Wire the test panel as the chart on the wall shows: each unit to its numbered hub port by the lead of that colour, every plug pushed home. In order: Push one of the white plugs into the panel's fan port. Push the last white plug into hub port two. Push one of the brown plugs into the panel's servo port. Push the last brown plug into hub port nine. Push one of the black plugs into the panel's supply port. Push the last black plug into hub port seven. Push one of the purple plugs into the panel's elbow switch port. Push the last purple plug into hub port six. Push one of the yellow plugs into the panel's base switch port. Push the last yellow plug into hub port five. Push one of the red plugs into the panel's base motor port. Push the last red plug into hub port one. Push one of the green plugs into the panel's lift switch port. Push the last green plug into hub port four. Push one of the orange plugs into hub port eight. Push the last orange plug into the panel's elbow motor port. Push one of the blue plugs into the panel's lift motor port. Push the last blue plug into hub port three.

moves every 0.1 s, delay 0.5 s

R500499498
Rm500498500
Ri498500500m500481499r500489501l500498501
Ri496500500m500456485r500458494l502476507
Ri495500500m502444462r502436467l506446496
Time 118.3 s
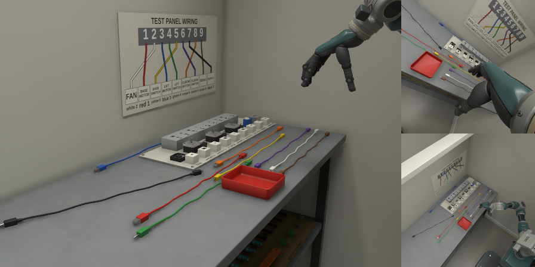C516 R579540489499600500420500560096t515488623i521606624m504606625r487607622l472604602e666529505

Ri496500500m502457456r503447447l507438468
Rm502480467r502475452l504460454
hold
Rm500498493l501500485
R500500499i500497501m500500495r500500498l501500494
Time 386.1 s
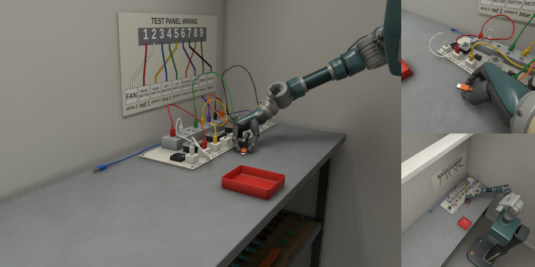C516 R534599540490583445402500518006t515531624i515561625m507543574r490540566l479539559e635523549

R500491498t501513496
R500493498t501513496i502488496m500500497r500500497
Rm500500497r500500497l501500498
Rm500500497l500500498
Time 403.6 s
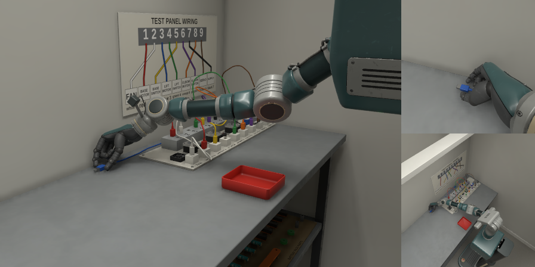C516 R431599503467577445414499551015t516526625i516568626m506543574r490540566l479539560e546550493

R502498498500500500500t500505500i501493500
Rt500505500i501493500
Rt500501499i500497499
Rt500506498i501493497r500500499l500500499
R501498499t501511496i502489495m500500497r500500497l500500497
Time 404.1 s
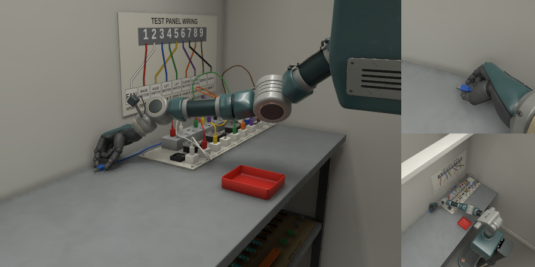C516 R431599503467577445414500551008t515530625i515563626m506543574r490540566l479539560e547551493

R501494499t501515495i502487495l501500497
R501490498m500500497r500500497
Rm500500497r500500497l501501498
Rt502513497m500500497l500500498
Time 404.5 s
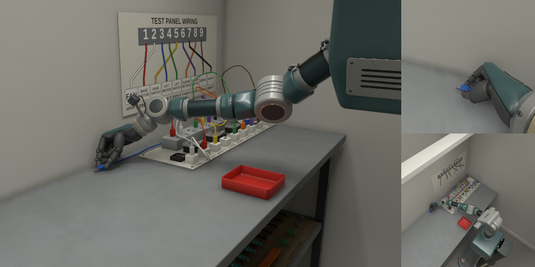C516 R431599503467577445414500551005t515531625i516559626m506544574r490540566l479539560e547551493

R500499499m500500497r500500497l500500498
Rt502513496m500500497r500500497l500500498
R500497498
R500490497m500500497r500501498l500501498
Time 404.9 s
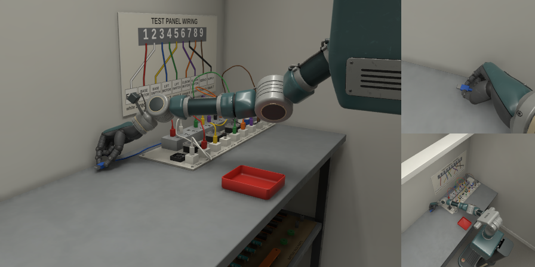C516 R432596503467577445414500551003t515533624i516558625m506544571r490540562l479539557e548551494

R498482494e501495507
R492475485500501500500m500500497r499501498l500501498
R486470475
R480466465500501500500
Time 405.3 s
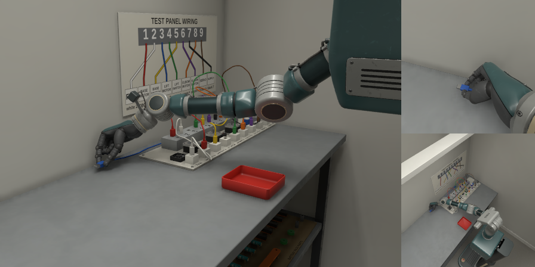C516 R431596503467577445414500551004t515533624i516558625m506544567r491540559l479540554e548551494

R478465461500501500500m500501498r500502499l500501499
R477463460500501500500
R478463460500501500500
R479462459
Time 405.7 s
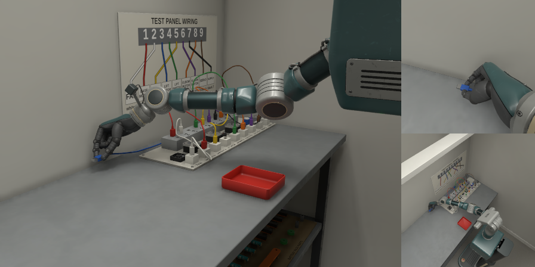C516 R429588499467577445415500552004t515533624i516558625m506544564r490541557l479541552e547549496

R482461459501500499500
R485459460502500499500
R487457461503499499500e477476487
R490455462503498498500e478472488
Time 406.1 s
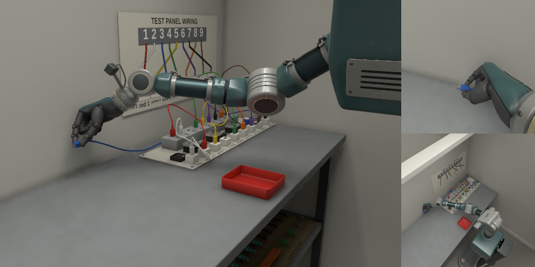C516 R419573482466577446415500553004t515533624i516558625m506545562r490543556l478542551e538544491

R493454462503498498500e479463494
R494454462504498498500e481452499
R495454464504497498500e482445498
R499454463503497498500e485443496
